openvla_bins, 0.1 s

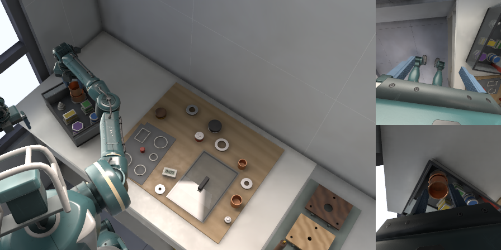R -485 -173 1801, -3 51 86, 99 11 -4, 50. L -637 32 1536, -3 51 86, 81 -49 31, 110. Base. Camera 2386, 3 -51 -86

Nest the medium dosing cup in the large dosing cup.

128 129 129 128 128 128 112 128 128 128 128 128 128 255 128 128 128
